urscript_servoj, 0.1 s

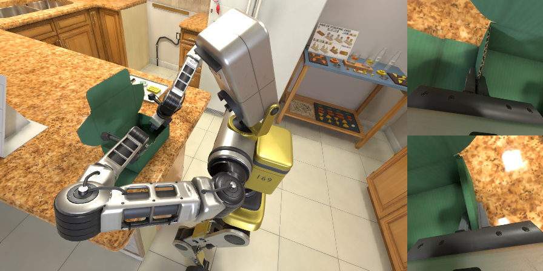R joints 119 32 -125 127 -109 65 -75, 413 -127 24, 44 -5 -90, -12 -99 0, 12. L joints 105 36 -112 121 -116 68 -93, 445 99 20, 48 -5 -88, -11 -99 0, 3. Torso joints 392. Base. Camera 77 496 677, 11 -71 -69, -95 -28 13
servoj([2.0742, 0.5580, -2.1854, 2.2191, -1.9058, 1.1391, -1.3043]) # right
rq_move(227) # right
servoj([1.8278, 0.6247, -1.9577, 2.1198, -2.0303, 1.1890, -1.6235]) # left
rq_move(249) # left
set_torso([0.392])
set_base([0.000, 0.000, 0.0000])

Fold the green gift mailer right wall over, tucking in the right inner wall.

servoj([2.0293, 0.5310, -2.2187, 2.2122, -2.0016, 1.1275, -1.2450]) # right
rq_move(235) # right
servoj([1.8025, 0.6235, -1.9808, 2.1195, -2.0747, 1.1763, -1.6027]) # left
rq_move(255) # left
set_torso([0.389])
set_base([0.000, 0.000, 0.0001])
